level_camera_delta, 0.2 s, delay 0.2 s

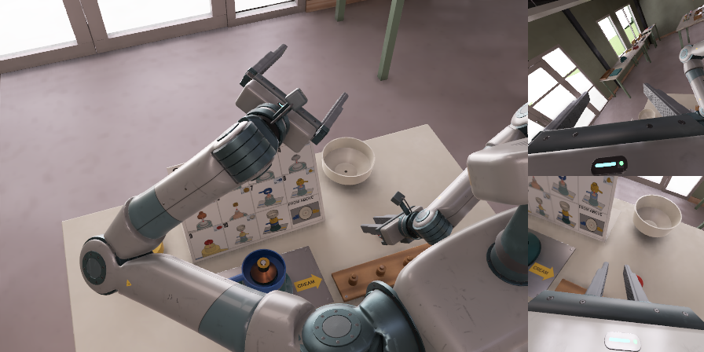R 284 1229 826, -37 76 53, 82 0 57, 36. L 73 610 728, 43 21 88, 78 41 -47, 128. Camera 2130, -1 77 63, 100 2 0

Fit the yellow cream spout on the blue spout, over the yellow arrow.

R566539531499518499500 L500500500500500500500
